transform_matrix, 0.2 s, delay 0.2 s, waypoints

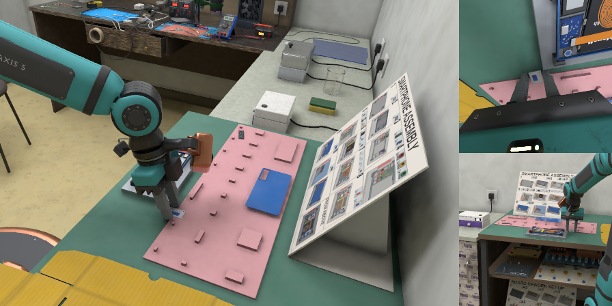R 505 179 17, 28 1 -96, -4 100 0, 29. Camera 749 -311 523, -21 81 -55, 95 31 9
matrix: -0.960 -0.043 0.278 0.505 -0.042 0.999 0.010 0.179 -0.278 -0.002 -0.960 0.017; gripper: 0.029

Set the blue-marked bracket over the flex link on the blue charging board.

matrix: -0.958 -0.049 0.282 0.506 -0.048 0.999 0.013 0.179 -0.282 -0.001 -0.959 0.017; gripper: 0.021
